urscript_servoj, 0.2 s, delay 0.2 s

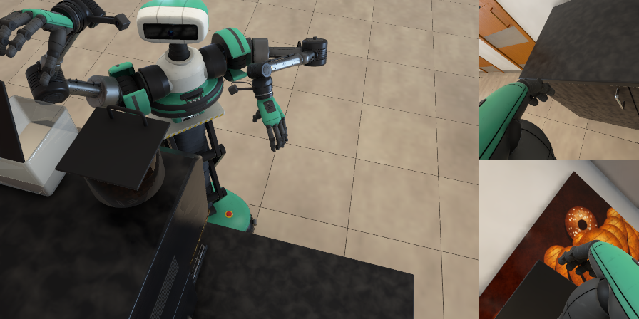R joints 160 49 -97 81 -147 83 -139, 389 -418 854, 65 -67 -36, 25 -25 93, 90, tips 15 -6 124, 21 100 126, 4 99 126, -13 100 121, -28 99 105. L joints 92 63 -65 139 77 -94 71, 352 141 292, -1 -4 -100, -100 5 1, 96, tips 15 23 118, 21 -116 118, 4 -117 119, -13 -117 115, -28 -113 96. Torso joints 442. Camera 1039 -364 1314, -50 30 -81, 50 87 1
servoj([2.7862, 0.8549, -1.6862, 1.4186, -2.5639, 1.4572, -2.4220]) # right
rq_move(15) # right
set_thumb([0.015, -0.006, 0.124]) # right
set_index([0.021, 0.100, 0.126]) # right
set_middle([0.004, 0.099, 0.126]) # right
set_ring([-0.013, 0.100, 0.121]) # right
set_little([-0.028, 0.099, 0.105]) # right
servoj([1.6094, 1.0976, -1.1404, 2.4228, 1.3360, -1.6370, 1.2389]) # left
rq_move(0) # left
set_thumb([0.015, 0.023, 0.118]) # left
set_index([0.021, -0.116, 0.118]) # left
set_middle([0.004, -0.117, 0.119]) # left
set_ring([-0.013, -0.117, 0.115]) # left
set_little([-0.028, -0.113, 0.096]) # left
set_torso([0.442])

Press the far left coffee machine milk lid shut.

servoj([2.7366, 0.8942, -1.6864, 1.2822, -2.5937, 1.2723, -2.4746]) # right
rq_move(16) # right
set_middle([0.004, 0.100, 0.126]) # right
servoj([1.6092, 1.0982, -1.1402, 2.4224, 1.3363, -1.6368, 1.2378]) # left
set_thumb([0.015, 0.022, 0.117]) # left
set_middle([0.004, -0.116, 0.120]) # left
set_little([-0.028, -0.114, 0.095]) # left
